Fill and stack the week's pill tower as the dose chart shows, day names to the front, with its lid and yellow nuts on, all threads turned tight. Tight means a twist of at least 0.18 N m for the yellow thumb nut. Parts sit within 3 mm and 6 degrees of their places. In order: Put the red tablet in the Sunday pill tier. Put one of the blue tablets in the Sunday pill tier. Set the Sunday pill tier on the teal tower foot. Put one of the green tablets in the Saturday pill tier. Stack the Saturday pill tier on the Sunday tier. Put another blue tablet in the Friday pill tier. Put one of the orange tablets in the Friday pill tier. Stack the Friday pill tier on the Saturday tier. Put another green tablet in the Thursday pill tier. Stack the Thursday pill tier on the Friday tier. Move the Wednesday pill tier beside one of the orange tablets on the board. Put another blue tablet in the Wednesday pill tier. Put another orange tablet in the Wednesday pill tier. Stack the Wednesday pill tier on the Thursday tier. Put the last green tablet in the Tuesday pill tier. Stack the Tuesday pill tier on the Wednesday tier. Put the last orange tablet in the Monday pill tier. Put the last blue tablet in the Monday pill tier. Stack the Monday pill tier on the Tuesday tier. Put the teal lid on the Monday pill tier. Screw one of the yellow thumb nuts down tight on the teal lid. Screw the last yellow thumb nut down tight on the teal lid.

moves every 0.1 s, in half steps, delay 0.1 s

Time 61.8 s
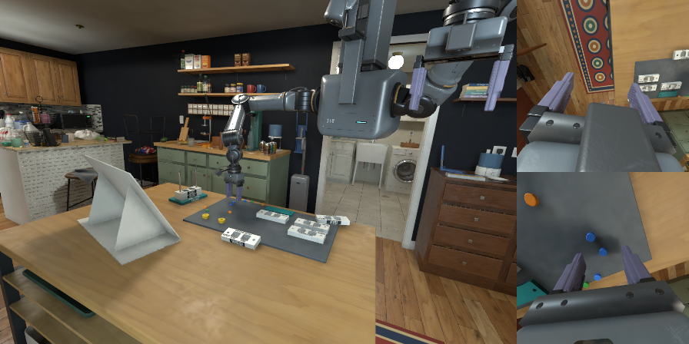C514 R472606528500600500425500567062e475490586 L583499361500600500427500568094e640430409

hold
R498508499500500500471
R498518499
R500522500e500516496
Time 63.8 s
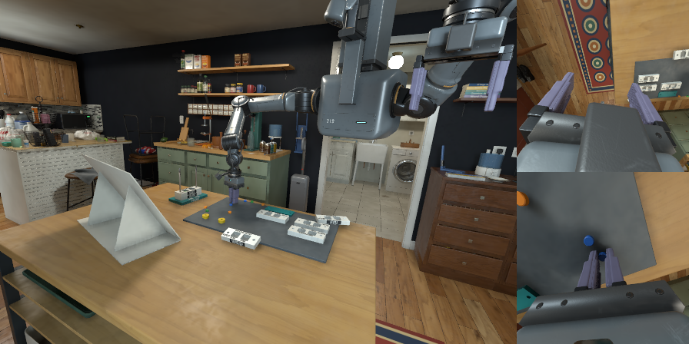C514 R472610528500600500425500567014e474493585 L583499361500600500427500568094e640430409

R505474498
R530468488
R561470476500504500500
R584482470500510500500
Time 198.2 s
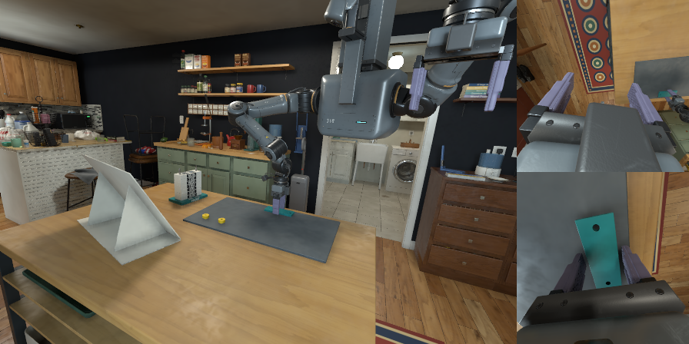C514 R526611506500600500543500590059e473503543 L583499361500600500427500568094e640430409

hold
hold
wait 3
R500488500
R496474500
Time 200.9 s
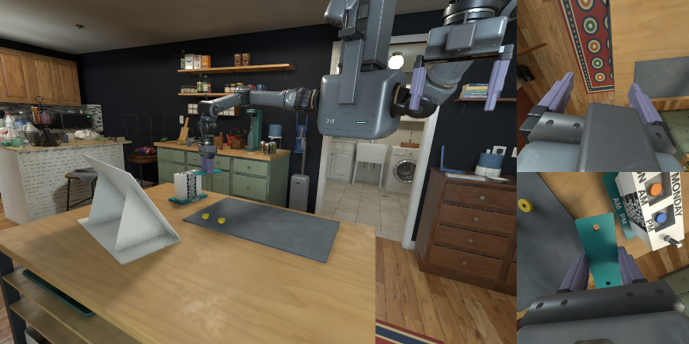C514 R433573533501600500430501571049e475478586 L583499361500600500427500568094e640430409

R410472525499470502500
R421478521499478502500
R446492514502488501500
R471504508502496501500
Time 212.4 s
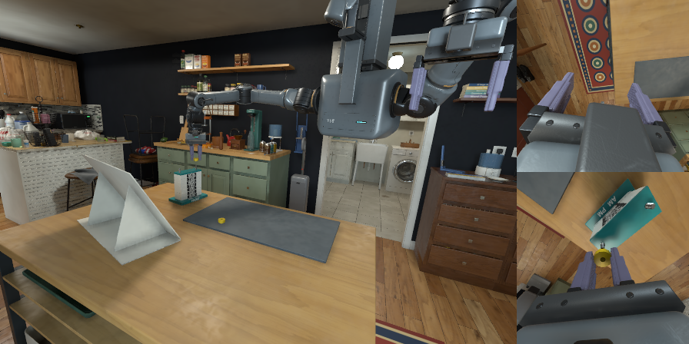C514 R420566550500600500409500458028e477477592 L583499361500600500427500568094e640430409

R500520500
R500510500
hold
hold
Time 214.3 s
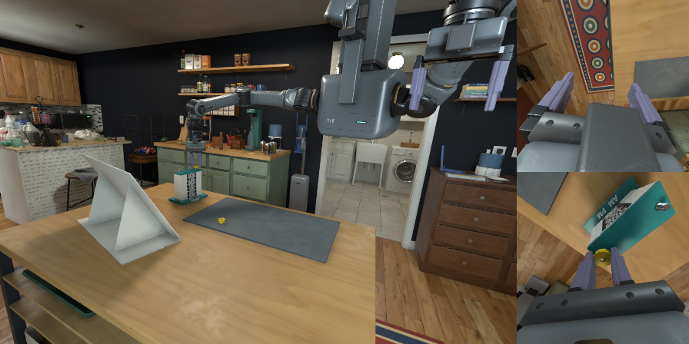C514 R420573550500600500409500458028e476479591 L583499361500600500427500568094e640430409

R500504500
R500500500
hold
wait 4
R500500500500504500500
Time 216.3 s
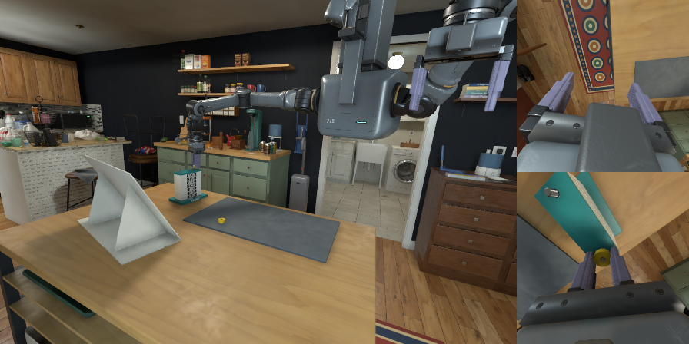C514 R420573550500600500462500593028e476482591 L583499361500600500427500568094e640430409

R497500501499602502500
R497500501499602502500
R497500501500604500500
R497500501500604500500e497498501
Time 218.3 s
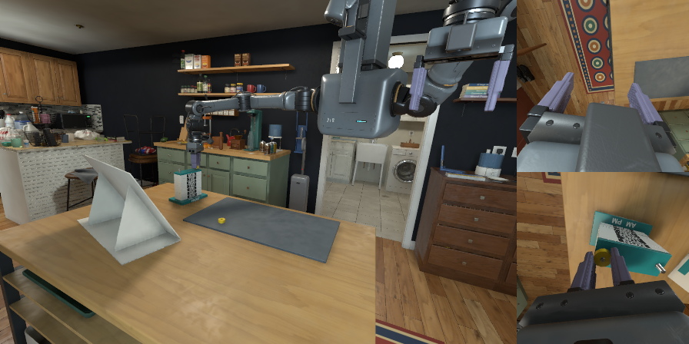C514 R420573550500600500473500404028e477487592 L583499361500600500427500568094e640430409

hold
R500500500500502500500
hold
R500500500500500500510
R500500500500494500500e496492500
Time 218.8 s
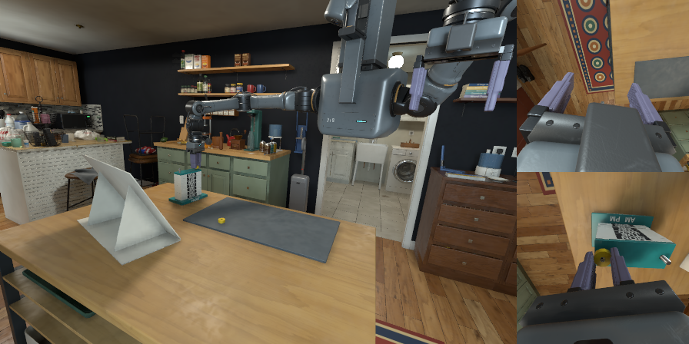C514 R420573550500600500468500405028e477487592 L583499361500600500427500568094e640430409

R502500501500486500500
R502500501500474500500
R500500500500460500500
R500500500500442500500
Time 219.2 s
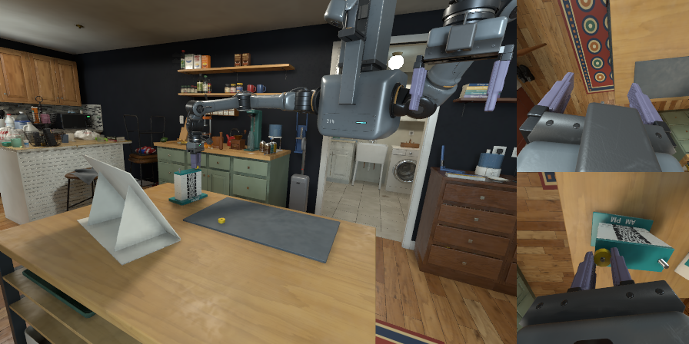C514 R420573550500600500482500402028e477486592 L583499361500600500427500568094e640430409

R500500500500426500500
R501500498500408500500
R500500500500394500500
R500500500500390500500
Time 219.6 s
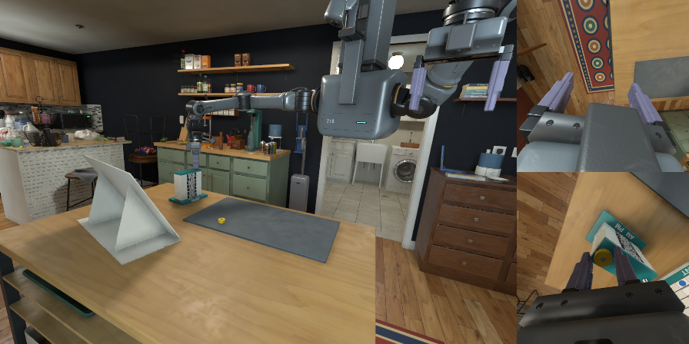C514 R420573550500600500543500410038e477486592 L583499361500600500427500568094e640430409

R500500500502388501500e498490499
R500500500502388501500
R500500500500388500500
R500500500501388498500
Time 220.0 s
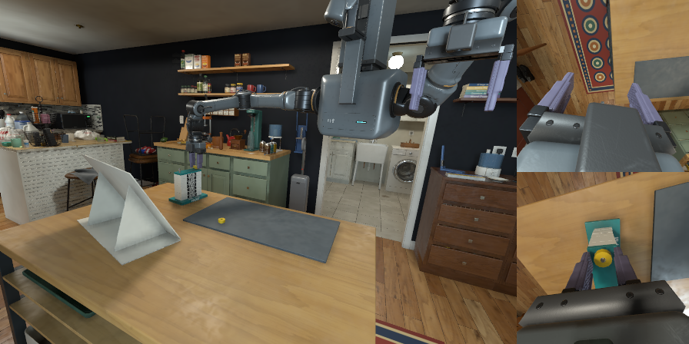C514 R420573550500600500596500473038e477485592 L583499361500600500427500568094e640430409

R500500500500388500500
R499500497500388500500
R501500503500388500500e499490497 Le502500501
R500500500500388500500
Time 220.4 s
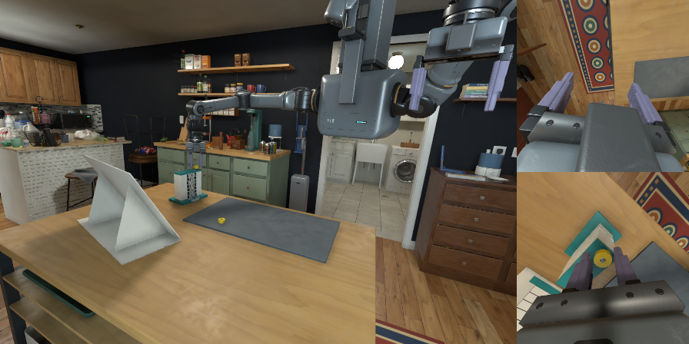C514 R420574550500600500583500555038e476484591 L583499361500600500427500568094e640430409

R500500500500388500500
R500500500500390500500
R500500500500390500500
R500500500500388500500
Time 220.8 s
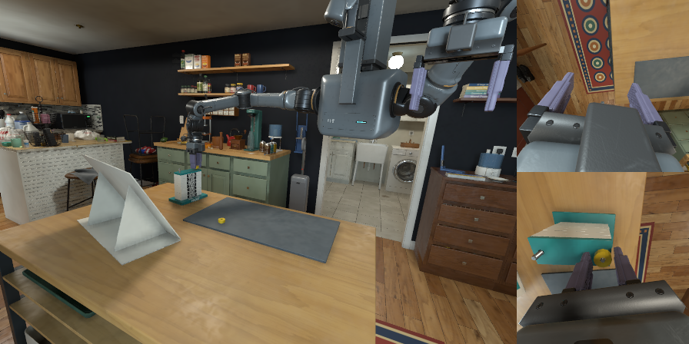C514 R420573550500600500514500599038e476483591 L583499361500600500427500568094e640430409

R500500500500388500500
R500500500500388500500e501490498
R500500500500388500500
R498498499500388500500
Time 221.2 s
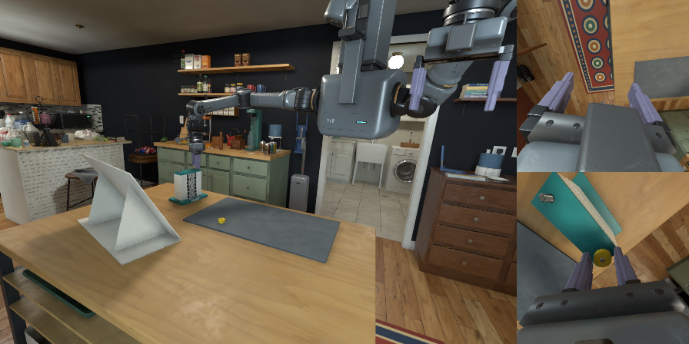C514 R420574550500600500434500575038e476482591 L583499361500600500427500568094e640430409

R500500500500388500500
R500500500500388500500
R500500500500392500500e500490500
R500500500500408500500
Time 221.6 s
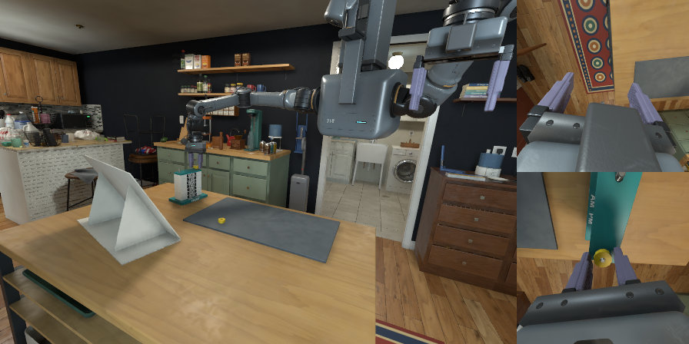C514 R420574550500600500400500499038e476480591 L583499361500600500427500568094e640430409

R500500500500430500500
R502500501500462500500
R500500500500488500500
hold
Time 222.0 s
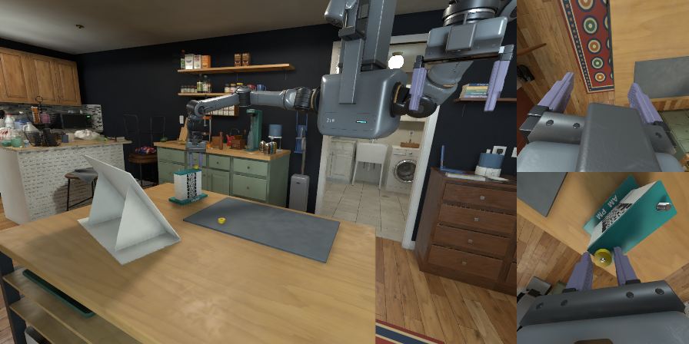C514 R420573550500600500409500458038e476480591 L583499361500600500427500568094e640430409

hold
R500500500500506500481
R500500500500514500500
R500500500500526500500
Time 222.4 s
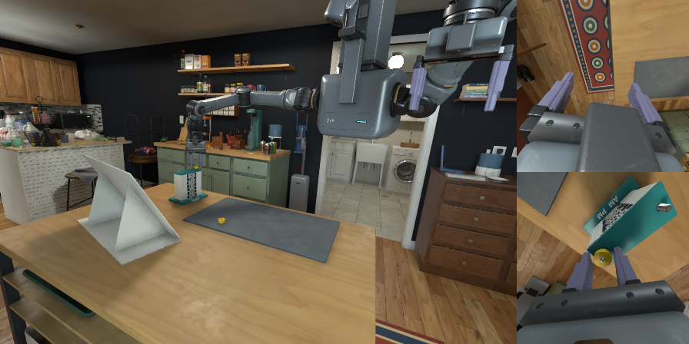C514 R420574550500600500408500460038e476480590 L583499361500600500427500568094e640430409

R500500500500540500500
R500500500500556500500
R500500500500572500500
R500500500500586500500
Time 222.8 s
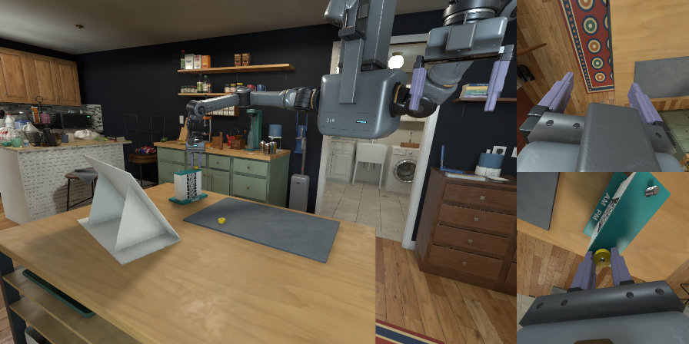C514 R420574550500600500400500495028e476481591 L583499361500600500427500568094e640430409

R500500500500598500500
R500500500500602500500e501500498
R500500500500602500500
R500500500500604500500
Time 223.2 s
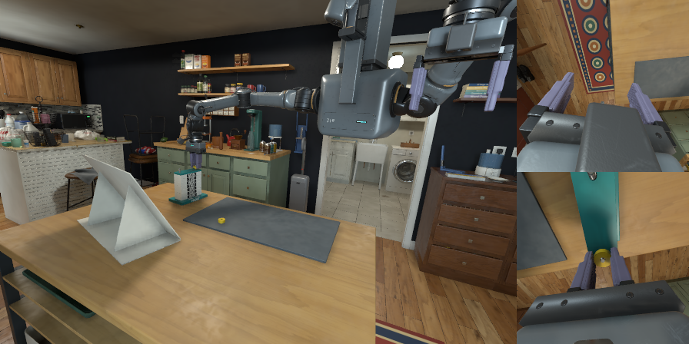C514 R420574550500600500423500564028e476482591 L583499361500600500427500568094e640430409

R500500500500604500500
R500500500500602500500
R500500500500602500500
R500500500500602500500
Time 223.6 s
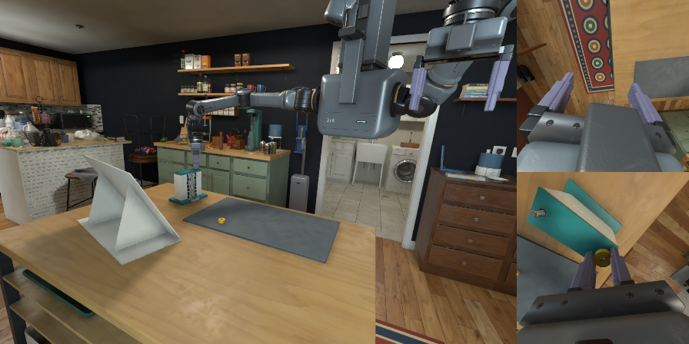C514 R420574550500600500491500600028e476483591 L583499361500600500427500568094e640430409

R500500500500604500500e502498501
R500500500500604500500
R500500500500602500500
R500500500502602501500
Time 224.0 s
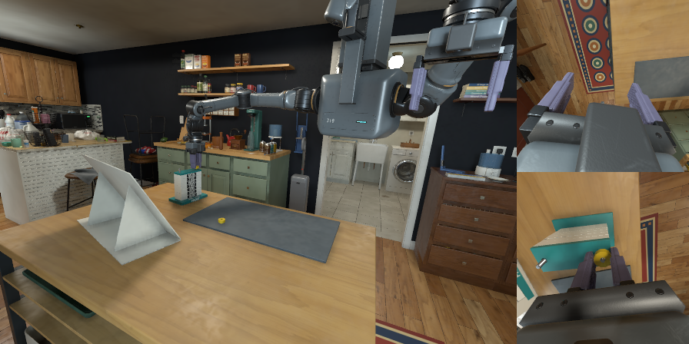C514 R420574550500600500564500577028e476484591 L583499361500600500427500568094e640430409

R500500500502604501500
R500500500500604500500
R500500500500602500500
R500500500500602500500e502500501
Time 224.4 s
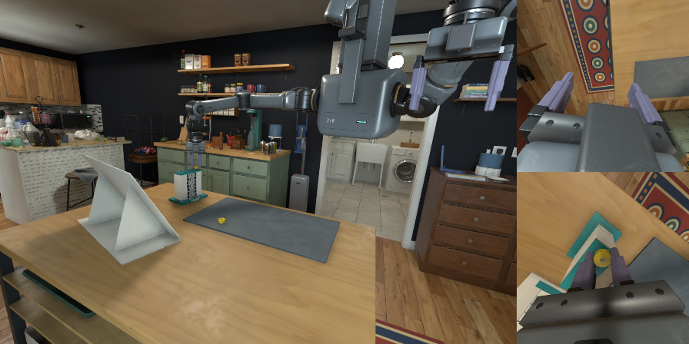C514 R420574550500600500600500509028e476485591 L583499361500600500427500568094e640430409

R500500500499602502500
R500500500499602502500
R500500500500604500500
R500500500500604500500
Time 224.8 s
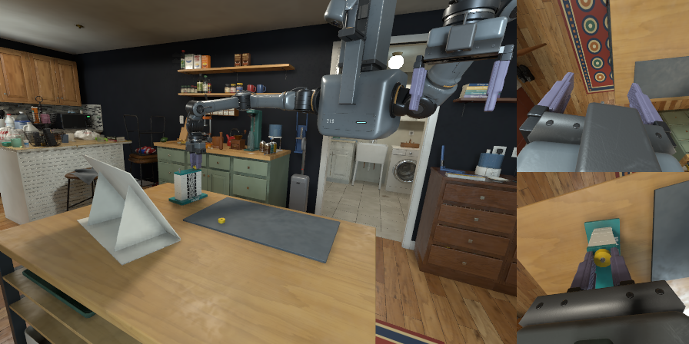C514 R420574550500600500577500436028e476486591 L583499361500600500427500568094e640430409

R500500500500602500500e500498500
R500500500500602500500
R500500500500600500500
R500500500500588500500
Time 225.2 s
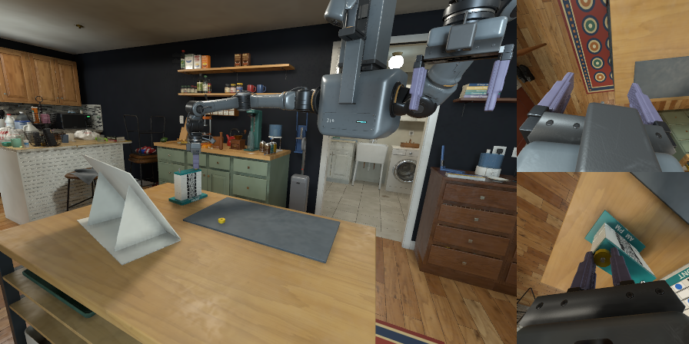C514 R420574550500600500509500400028e476486591 L583499361500600500427500568094e640430409

R500500500500568500500
R500500500500538500500
hold
hold
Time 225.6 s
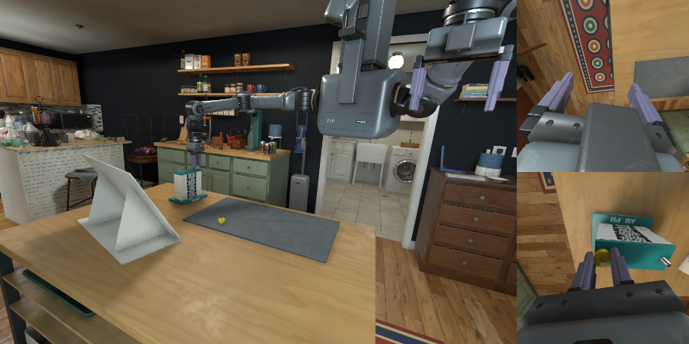C514 R420574550500600500468500405028e476487591 L583499361500600500427500568094e640430409

R500500500500494500510
R500500500500488500500
R500500500500474500500
R500500500500458500500
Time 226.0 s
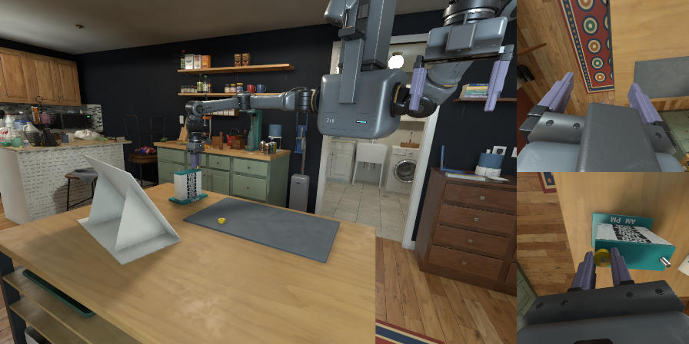C514 R420574550500600500475500403028e476487591 L583499361500600500427500568094e640430409

R500500500500442500500
R500500500500426500500
R500500500500408500500e502490501
R500500500500396500500
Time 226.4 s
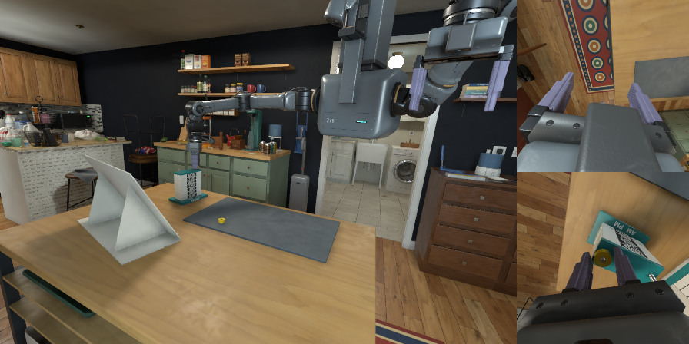C514 R420574550500600500524500403038e476486591 L583499361500600500427500568094e640430409

R500498500500390500500
R502500501500388500500
R500500500500388500500
R500500500502388501500
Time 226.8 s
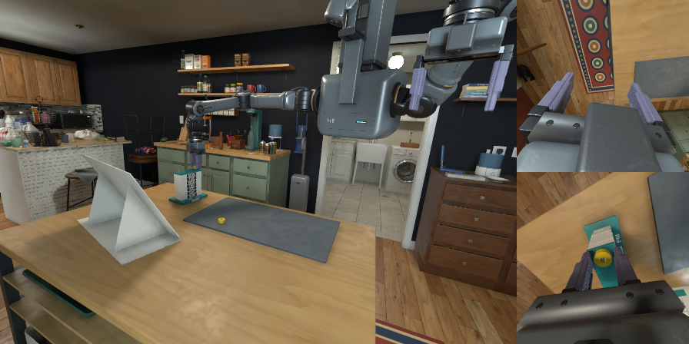C514 R420574550500600500588500453038e476485591 L583499361500600500427500568094e640430409

R500500500502388501500
R500500500500388500500e500490500
R500500500500388500500
R500500500500388500500
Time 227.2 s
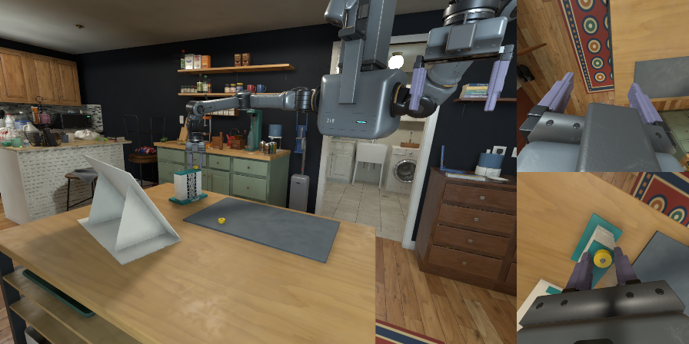C514 R420574550500600500593500536038e476484591 L583499361500600500427500568094e640430409

R500502500501390498500
R500500500500390500500
R500500500500388500500
R501500503500388500500e499490497 Le499500502
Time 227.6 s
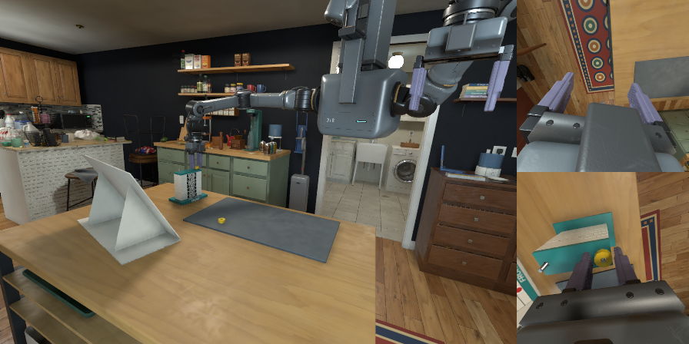C514 R420574550500600500534500594038e476484591 L583499361500600500427500568094e640430409

R499498497500388500500
R498498499500388500500
R500500500500388500500
R502500501500388500500
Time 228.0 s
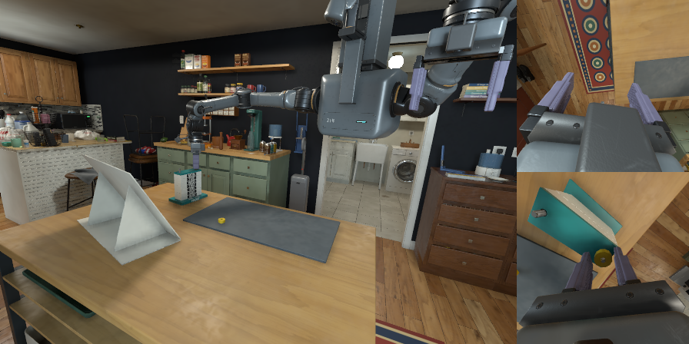C514 R420574550500600500451500587038e476482591 L583499361500600500427500568094e640430409

R502502501500388500500
R500500500500388500500e499490497 Le499500502
R500500500500388500500
R498498499500392500500
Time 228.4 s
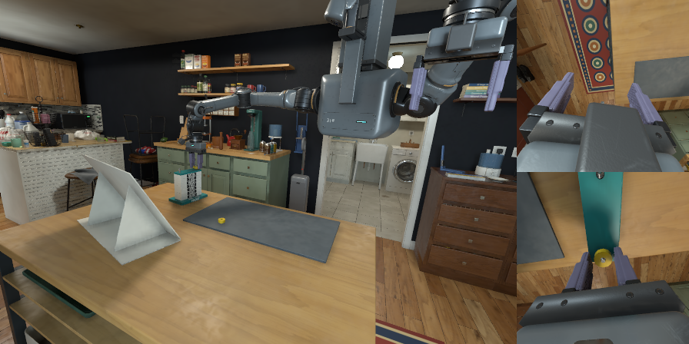C514 R420574550500600500402500520038e476481591 L583499361500600500427500568094e640430409

R500500500500408500500
R500500500500430500500
R500500500500462500500
R500500500500486500500
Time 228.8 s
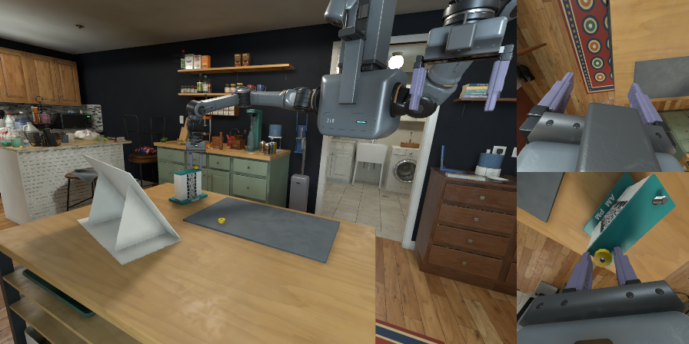C514 R420574550500600500409500460038e476480591 L583499361500600500427500568094e640430409

R500500500
hold
R500500500500502500481
R500500500500506500500
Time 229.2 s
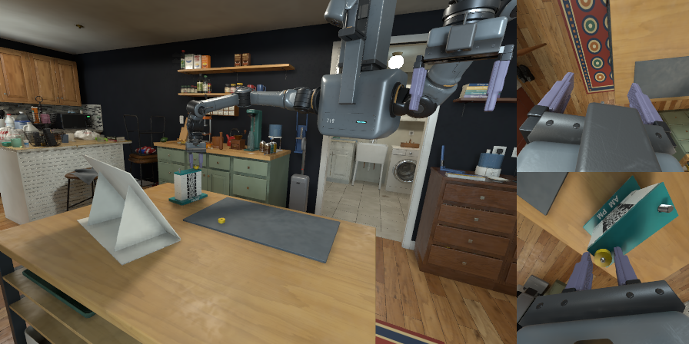C514 R420574550500600500410500457038e476480591 L583499361500600500427500568094e640430409

R500500500500514500500
R500500500500526500500
R500500500500540500500
R500500500500556500500
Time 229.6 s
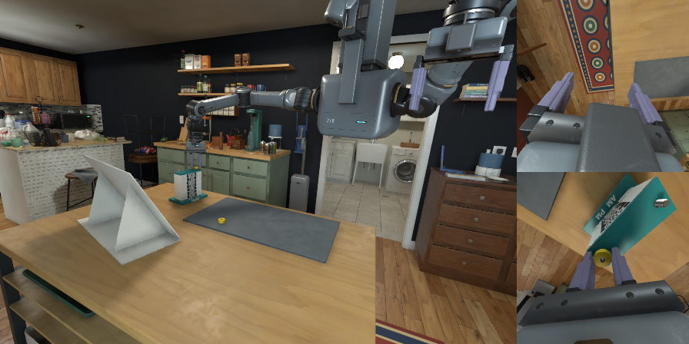C514 R420574550500600500404500471027e476481591 L583499361500600500427500568094e640430409

R500500500500572500500e501498498
R500500500500588500492
R500500500500598500500
R500500500500602500500
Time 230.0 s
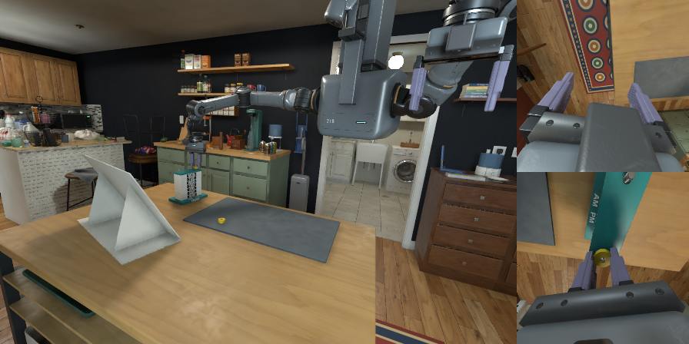C514 R420574550500600500405500530026e476481591 L583499361500600500427500568094e640430409

R500500500500602500500
R500500500500602500500
R500500500500602500500
R500500500500604500500e500498500
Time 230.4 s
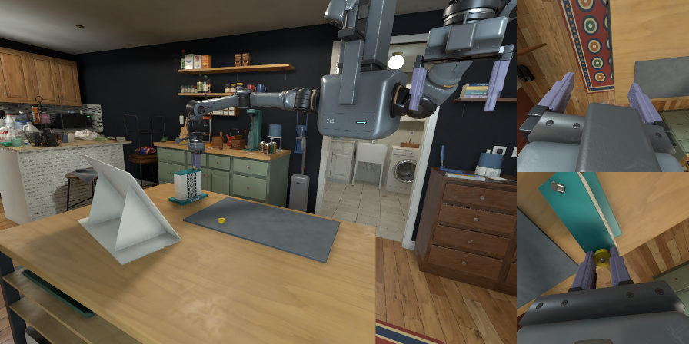C514 R420574550500600500453500588026e476483591 L583499361500600500427500568094e640430409

R500500500500604500500
R500500500500602500500
R500500500499602502500
R500500500499604502500
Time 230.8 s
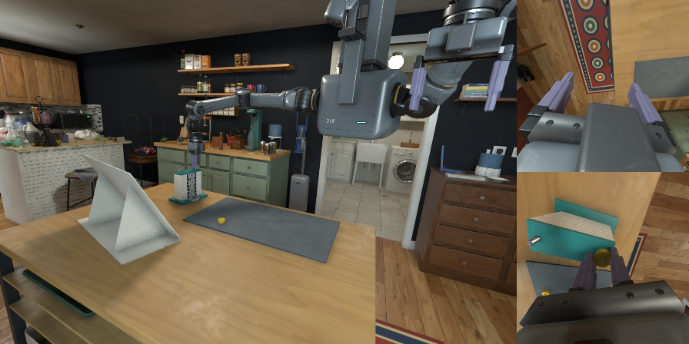C514 R420574550500600500529500596026e476483591 L583499361500600500427500568094e640430409

R500500500500604500500
R500500500500602500500
R500500500500602500500e500498500
R500500500500602500500
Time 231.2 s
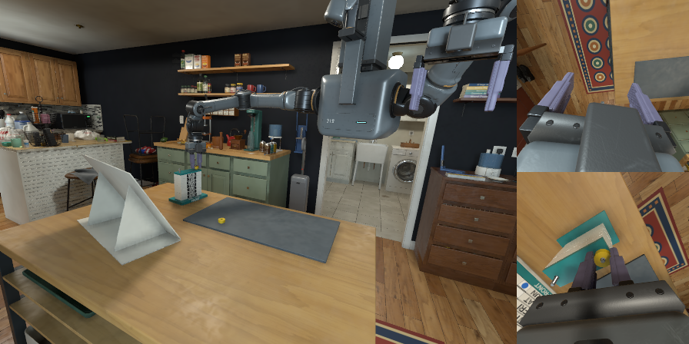C514 R420574550500600500588500547026e476484591 L583499361500600500427500568094e640430409

R500500500500604500500
R500500500500604500500
R500500500499602502500
R500500500499602502500
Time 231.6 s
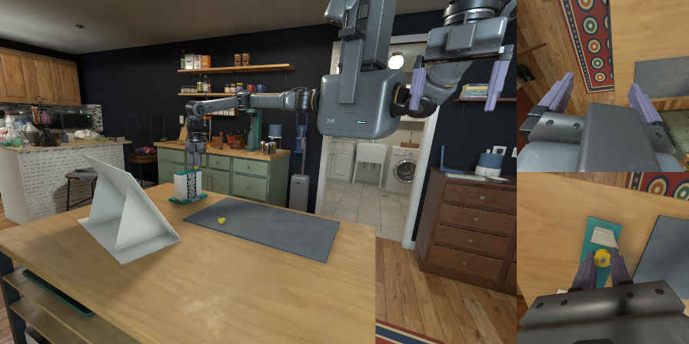C514 R420574550500600500595500470026e476485591 L583499361500600500427500568094e640430409

R500500500500602500500
R500500500500602500500e502498501
R500500500500604500500
R500500500500604500500
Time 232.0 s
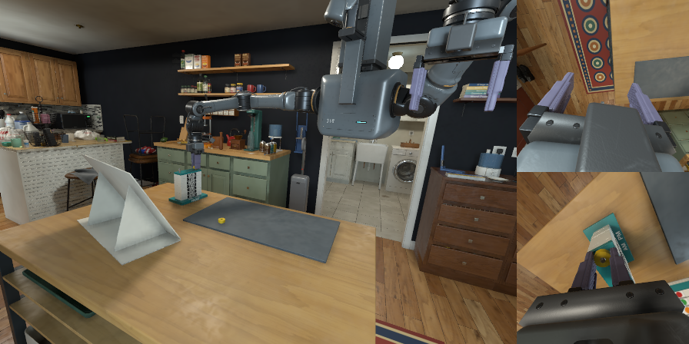C514 R420574550500600500546500411026e476486591 L583499361500600500427500568094e640430409

R500500500500600500500
R500500500500586500500
R500500500500568500500
R500500500500538500500
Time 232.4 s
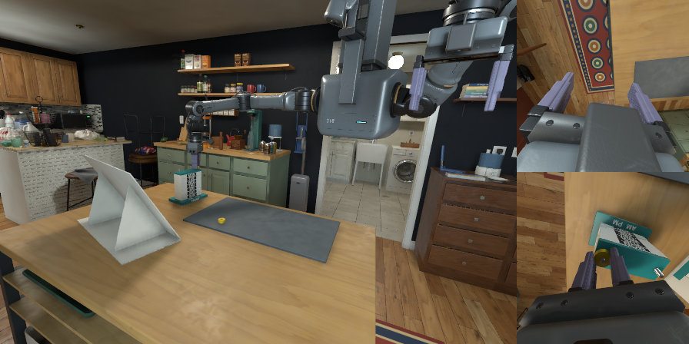C514 R420574550500600500479500402026e476487592 L583499361500600500427500568094e640430409

R500500500500512500500
hold
hold
R500500500502494501511
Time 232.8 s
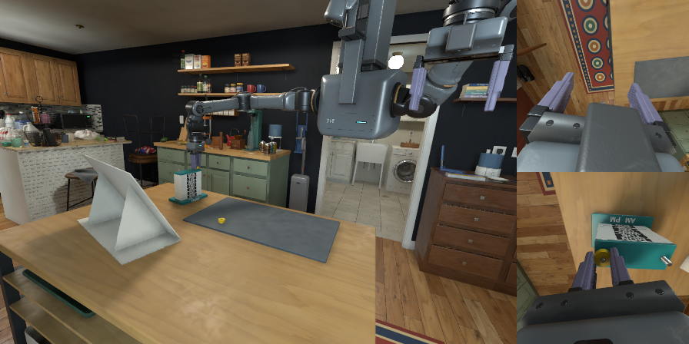C514 R420574550500600500468500405026e477487592 L583499361500600500427500568094e640430409

R500500500502488501500
R500500500500474500500
R500500500500460500500
R500500500500442500500
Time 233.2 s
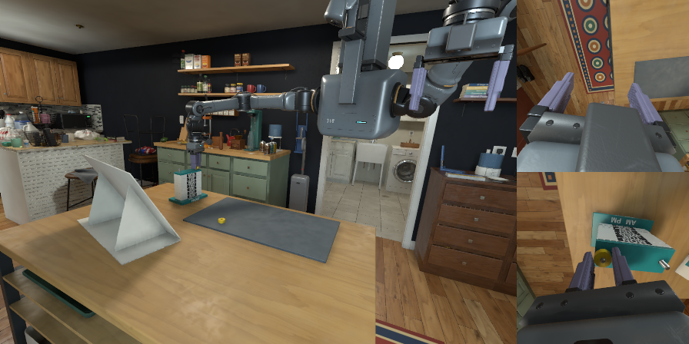C514 R420574550500600500482500402037e477487592 L583499361500600500427500568094e640430409

R500500500500426500500e500490500
R500500500500408500500
R500500500500394500500
R500502500502390501500
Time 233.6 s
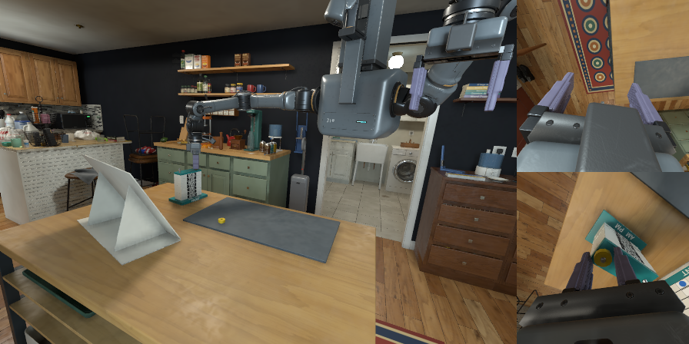C514 R420574550500600500543500410037e476486592 L583499361500600500427500568094e640430409

R500500500500388500500
R500498500501388498500
R500500500500388500500
R500500500500388500500e500492500
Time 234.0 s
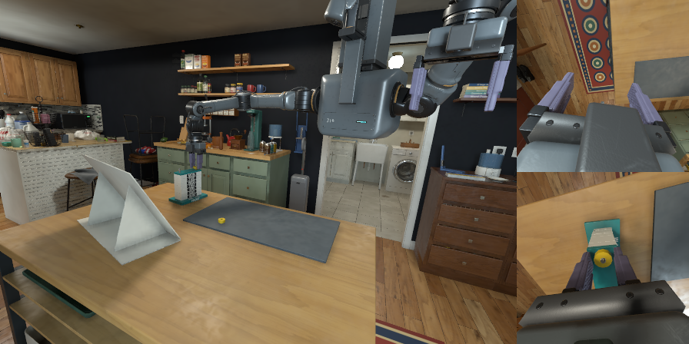C514 R420574550500600500596500473037e476486591 L583499361500600500427500568094e640430409

R501500503502388501500
R499500497500388500500
R500502500500388500500
R500500500500388500500
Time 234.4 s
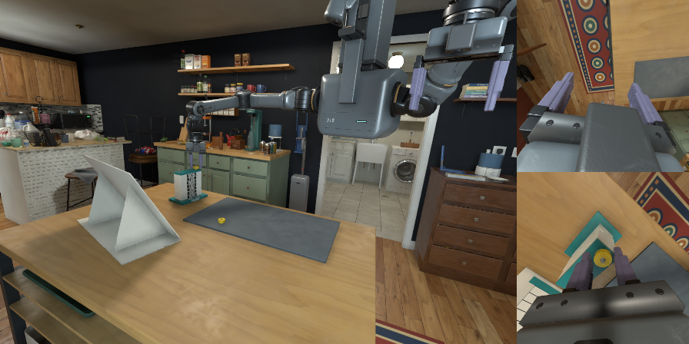C514 R420574550500600500583500555037e476484591 L583499361500600500427500568094e640429409

R499500502500390500500e500488500
R500498500500390500500
R500498500500388500500
R500502500500388500500
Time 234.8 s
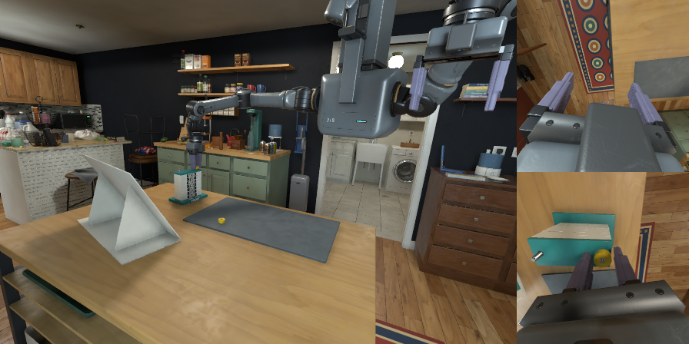C514 R420574550500600500513500599037e476483591 L583499361500600500427500568094e640429409

R500500500500388500500
R500500500500388500500
R500500500500388500500
R500500500500388500500e497488496
